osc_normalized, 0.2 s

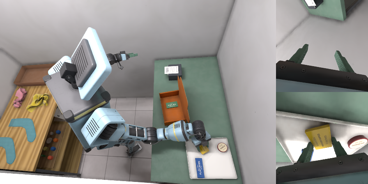R 428 -625 26, -10 -41 -91, 97 -25 1, 54. L 531 213 231, 92 -22 -33, 0 84 -54, 79. Base. Camera 125 -663 1229, 18 49 -85, 77 -61 -19

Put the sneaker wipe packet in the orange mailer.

[-0.052, -0.041, 0.188, -0.006, -0.014, 0.114, 0.06, 0.000, 0.000, 0.000, 0.000, 0.000, 0.000, -0.44, 0.000, 0.000, 0.000]
